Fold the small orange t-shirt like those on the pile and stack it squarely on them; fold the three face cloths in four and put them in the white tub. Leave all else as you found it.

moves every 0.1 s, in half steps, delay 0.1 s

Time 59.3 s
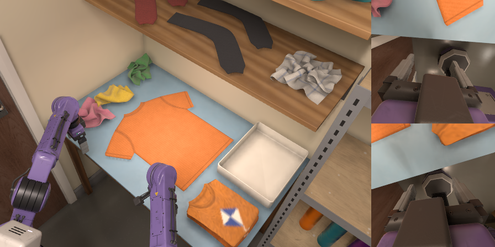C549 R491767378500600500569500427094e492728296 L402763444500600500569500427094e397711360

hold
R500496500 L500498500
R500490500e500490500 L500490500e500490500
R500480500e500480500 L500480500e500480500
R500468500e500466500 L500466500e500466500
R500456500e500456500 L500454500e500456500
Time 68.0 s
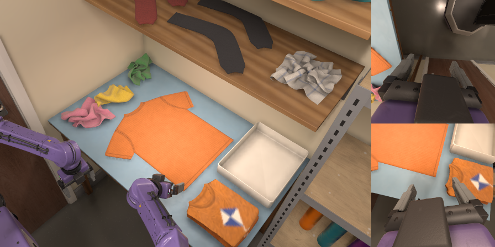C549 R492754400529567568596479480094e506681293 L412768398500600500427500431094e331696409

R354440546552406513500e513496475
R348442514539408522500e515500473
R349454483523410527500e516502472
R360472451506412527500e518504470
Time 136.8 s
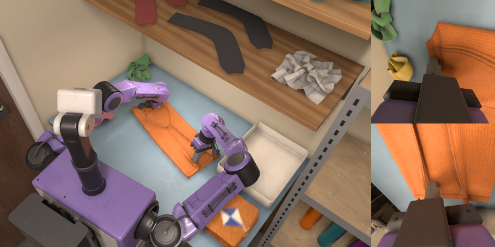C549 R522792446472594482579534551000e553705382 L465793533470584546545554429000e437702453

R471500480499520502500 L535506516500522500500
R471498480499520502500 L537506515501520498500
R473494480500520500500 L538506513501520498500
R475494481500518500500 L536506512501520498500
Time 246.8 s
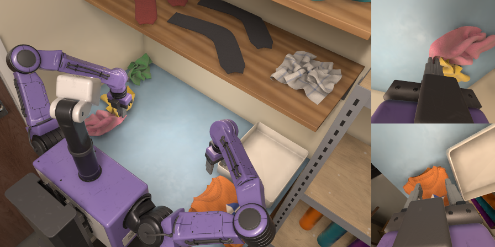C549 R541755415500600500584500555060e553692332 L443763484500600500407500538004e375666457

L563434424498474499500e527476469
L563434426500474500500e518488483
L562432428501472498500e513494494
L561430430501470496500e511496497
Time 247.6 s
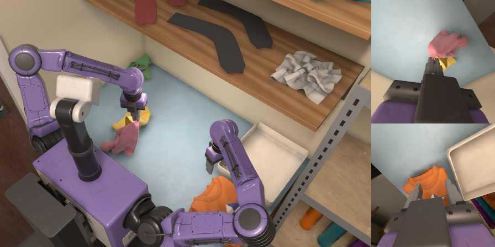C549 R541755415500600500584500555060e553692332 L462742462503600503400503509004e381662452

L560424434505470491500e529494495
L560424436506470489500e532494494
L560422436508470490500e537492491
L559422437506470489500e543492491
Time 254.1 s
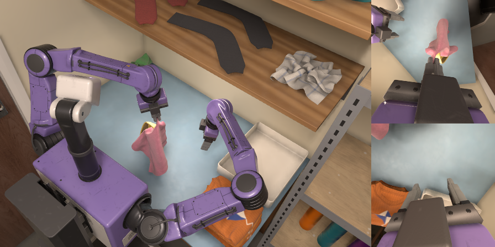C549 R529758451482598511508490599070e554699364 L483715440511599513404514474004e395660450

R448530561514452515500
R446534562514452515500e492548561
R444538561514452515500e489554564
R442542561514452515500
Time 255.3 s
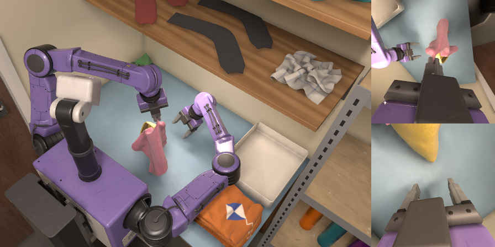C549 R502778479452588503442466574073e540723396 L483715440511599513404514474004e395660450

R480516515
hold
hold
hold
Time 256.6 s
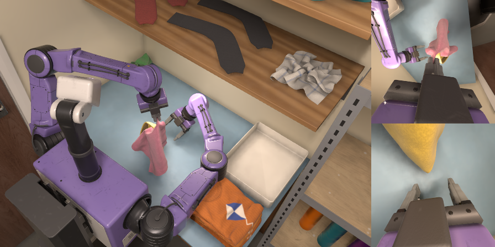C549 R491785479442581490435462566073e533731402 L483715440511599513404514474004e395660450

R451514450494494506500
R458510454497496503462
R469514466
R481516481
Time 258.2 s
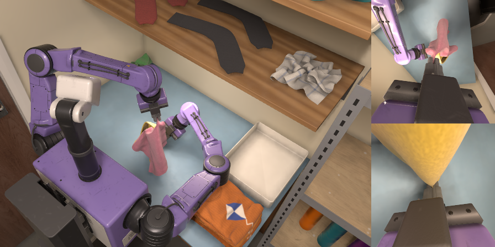C549 R482790470440578485434462565005e537733399 L483715440511599513404514474004e395660450

hold
hold
hold
hold
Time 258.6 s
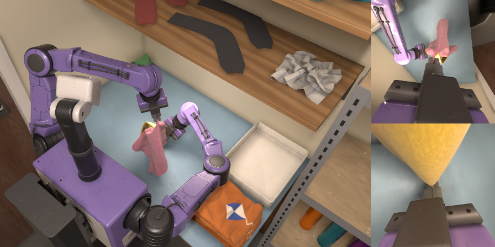C549 R482790470440578485434462565005e537733399 L483715440511599513404514474004e395660450

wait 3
R503496503503502499500
R509490509504504495500 L498498499500502500500e501506511
R520478522509506491500 L499498497500504500500e503508518
R530466531515508488500 L499500496500506500500e504510520
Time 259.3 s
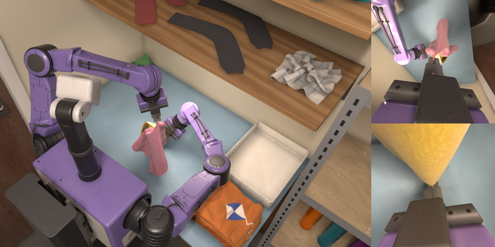C549 R483789471440579487434462565005e537731398 L483715440511599513404514475004e395661451

R540456543520512484500 L500500494502506501500e504508514
R549450550523514480500 L501500492502508501500
R556448554524516479500 L499498489502508501500
R559450558526516479500 L499498489502510501500
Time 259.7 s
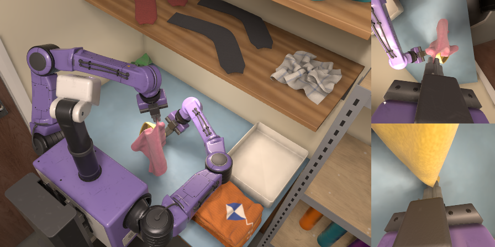C549 R489783477447585498435461565005e539726397 L483715439511599513403513479004e396662453

R563454559527516477500e506470496 L499498489502512501500
R564456560527516475500e504470495 L500498487502514501500
R566458560526516473500e499468497 L501496485502516501500
R568458561527516471500e496468499 L501494484501518503500
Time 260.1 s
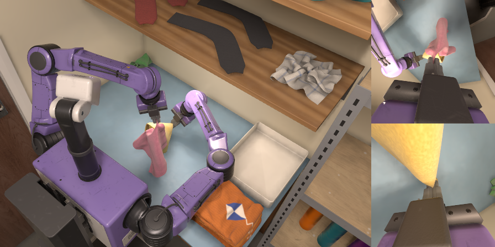C549 R499776487459590514435460565004e539721397 L483714437511598514402513485004e396662453

R568460561527516471500e496472499 L501490484501520503500
R571464560527518471500 L502490482501520503500
R573470560528518472500 L502490482501520503500
R575478559528518472500 L502490482501518503500
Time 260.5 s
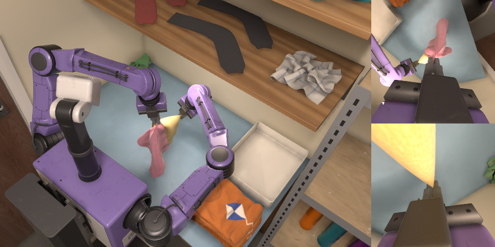C549 R509770496474592530435461565004e538716397 L483713435511598513401512495004e397662453

R575484561528516472500 L501490484501520503500
R575492561528516472500 L501490484501520503500
R575500559528516472500e493504508 L501490485501522503500
R577506560529516470500 L501490485501522503500
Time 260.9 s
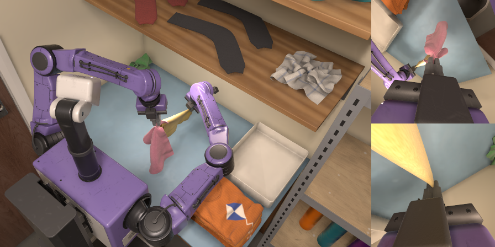C549 R521767506491589545435460565004e537715398 L484712433511598513401511506004e399662453

R579514560529516470500 L499488483501522503500
R581520561530518468500 L498486480501522504500
R580526558529516470500 L497484478499522504500
R575530554528516472500 L496482475497520503500
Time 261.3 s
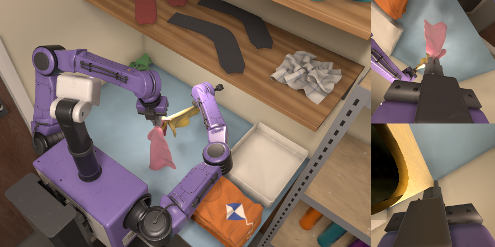C549 R531768514507582557434461564005e536715399 L485712433512598516402509517004e400663454

R566532548523514476500 L494480473494516504500
R552532539516510482500
R540528526513508487500 L491480476495506503500
hold
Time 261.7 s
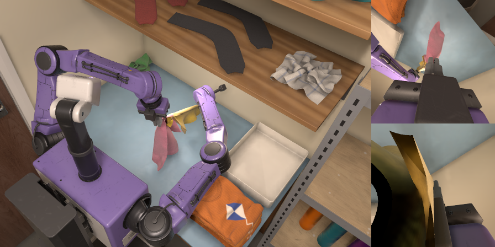C549 R538769519516575564433460563004e534716400 L485712432512598515404508525003e401664455

R524526516507506492500
hold
R520524515
hold
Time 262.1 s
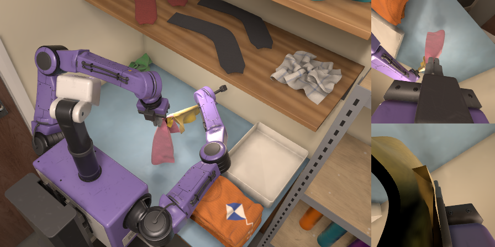C549 R539769519517574565433460563004e534716400 L485712432512598515404508527003e401664455

hold
L491480478
hold
hold
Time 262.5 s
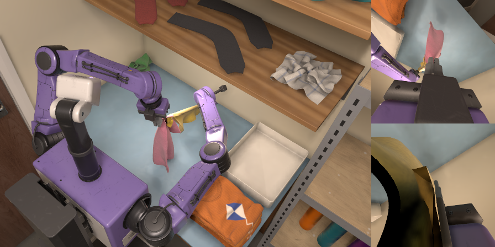C549 R539769519517574565433460563004e534716400 L485712432512598515404508527003e401664455

hold
hold
hold
hold
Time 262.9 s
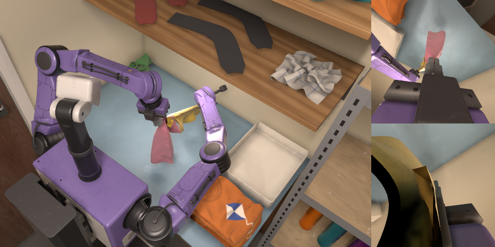C549 R539769519517574565433460563004e534716400 L485712432512598515404508527003e401664455

hold
hold
hold
hold
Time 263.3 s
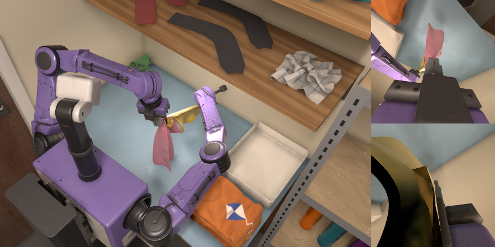C549 R539769519517574565433460563004e534716400 L485712432512598515404508527003e401664455

hold
hold
hold
hold
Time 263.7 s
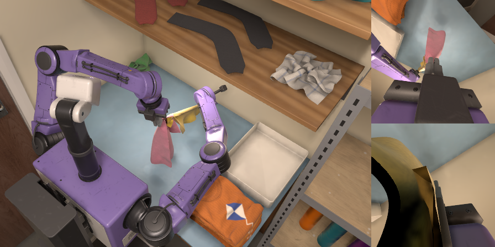C549 R539769519517574565433460563004e534716400 L485712432512598515404508527003e401664455

hold
hold
hold
hold
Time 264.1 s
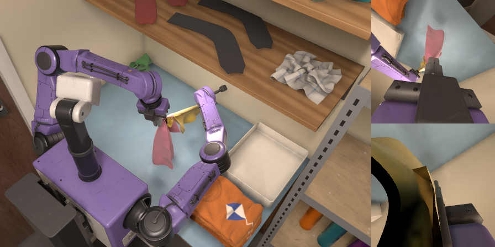C549 R539769519517574565433460563004e534716400 L485712432512598515404508527003e401664455

hold
hold
hold
hold
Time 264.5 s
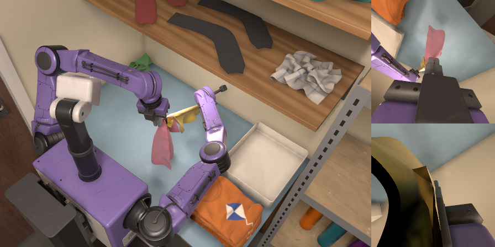C549 R539769519517574565433460563004e534716400 L485712432512598515404508527003e401664455

hold
hold
hold
hold
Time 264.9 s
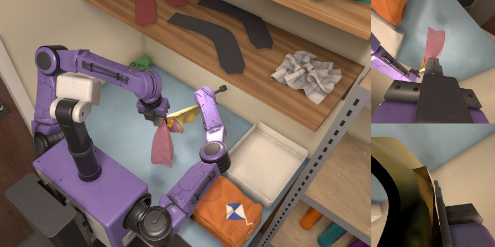C549 R539769519517574565433460563004e534716400 L485712432512598515404508527003e401664455

hold
hold
hold
hold
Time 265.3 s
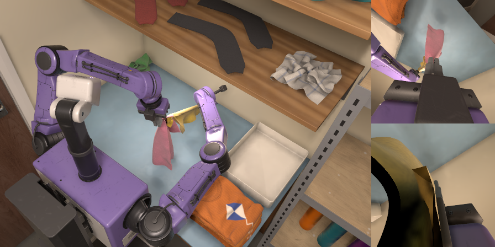C549 R539769519517574565433460563004e534716400 L485712432512598515404508527003e401664455

hold
hold
hold
hold
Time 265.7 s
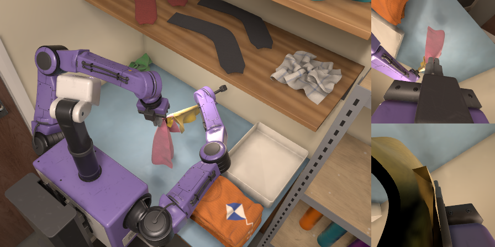C549 R539769519517574565433460563004e534716400 L485712432512598515404508527003e401664455

hold
hold
hold
hold
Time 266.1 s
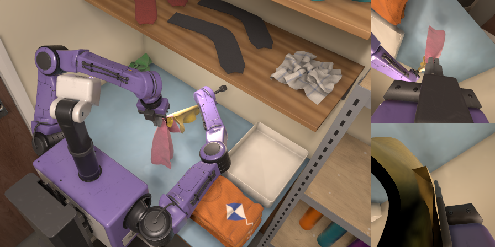C549 R539769519517574565433460563004e534716400 L485712432512598515404508527003e401664455

R511514499e502506501
R503506486e512492489
R494498475e520482479
R488492466e521474475
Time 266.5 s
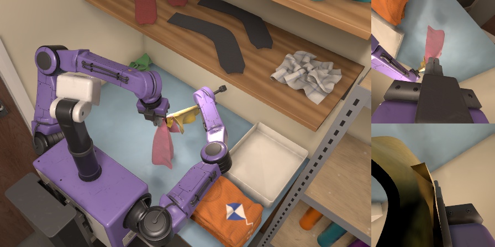C549 R538768517518573566433460563004e537714398 L485712431512598515404508527003e401663454

R483488463e522474473
R481484462
R482488466
R484490473
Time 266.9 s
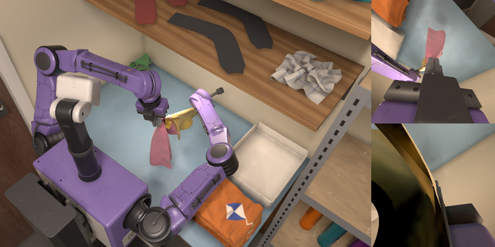C549 R534765511520572566433460563004e540709393 L484710430512598514404508527003e400663454

R489496482
hold
hold
R502502501
